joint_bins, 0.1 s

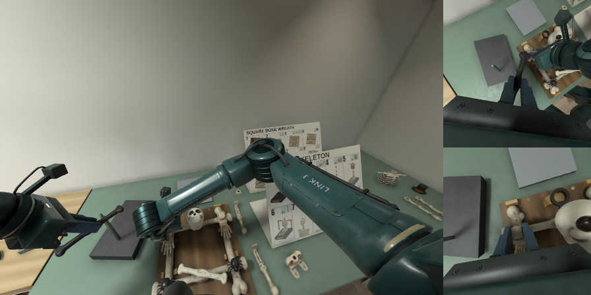R joints 84 -3 -111 91 -122 75 106, 426 87 64, 42 -1 -91, -3 -100 -1, 25. L joints 82 80 -79 134 -93 66 10, 379 232 223, 32 -32 -89, -71 -71 0, 15. Torso joints 494. Base. Camera 112 -23 572, 81 -21 -55, -25 -97 0

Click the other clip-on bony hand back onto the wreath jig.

128 128 128 128 128 128 128 0 128 128 128 128 128 128 128 0 128 128 128 128
